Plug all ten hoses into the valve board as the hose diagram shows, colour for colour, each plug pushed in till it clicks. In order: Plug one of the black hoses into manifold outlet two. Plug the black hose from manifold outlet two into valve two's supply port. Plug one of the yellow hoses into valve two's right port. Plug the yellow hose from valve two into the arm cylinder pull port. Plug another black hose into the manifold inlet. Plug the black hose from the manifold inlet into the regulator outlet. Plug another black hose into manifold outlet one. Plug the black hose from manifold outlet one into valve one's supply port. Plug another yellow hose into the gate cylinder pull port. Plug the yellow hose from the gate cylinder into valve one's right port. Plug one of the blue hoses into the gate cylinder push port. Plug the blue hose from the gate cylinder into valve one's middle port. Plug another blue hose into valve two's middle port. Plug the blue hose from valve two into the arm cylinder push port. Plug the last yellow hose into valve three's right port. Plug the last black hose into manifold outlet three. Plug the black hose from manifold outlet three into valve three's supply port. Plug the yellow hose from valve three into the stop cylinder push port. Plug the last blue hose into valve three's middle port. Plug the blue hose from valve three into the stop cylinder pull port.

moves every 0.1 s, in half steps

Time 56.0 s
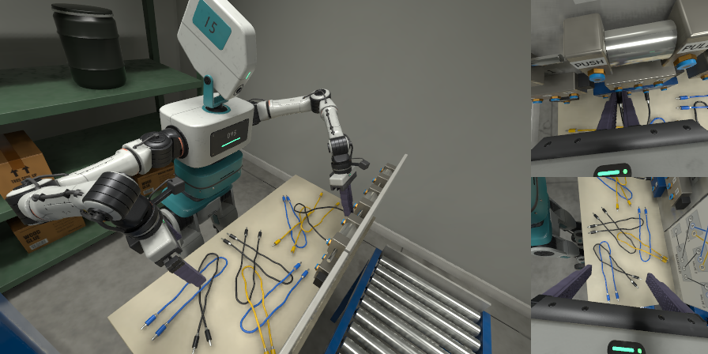C536 R471632337532592524560500420128e389607348 L600653411537588472438501421014e570581505

hold
hold
L501500503
L497494503
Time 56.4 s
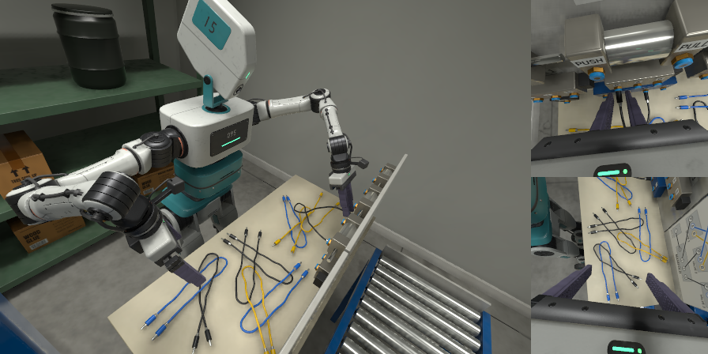C536 R470632337532592524560500420128e389606348 L600652411537588471438501421027e570581505

L491482508
L482464517
L473450531500494500500
L471456552500482500500e487466536
